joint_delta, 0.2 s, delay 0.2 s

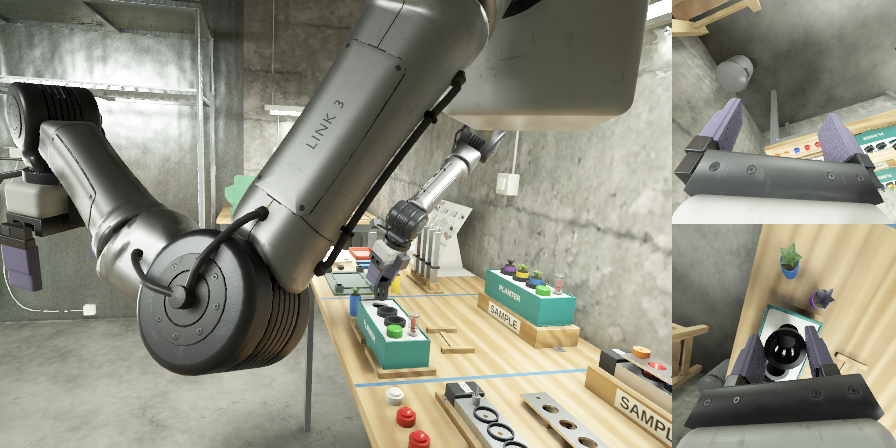R joints 23 67 -83 118 7 -61 -73, 301 -372 1030, 38 -19 -91, -44 -90 0, 49. L joints 21 21 -8 104 -151 115 22, 495 294 1194, 8 -7 -99, 10 -99 7, 94. Torso joints 684. Base. Camera -4 612 1345, 40 -90 -18, -91 -41 4

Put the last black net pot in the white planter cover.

R497491499484496508502497 B500500500
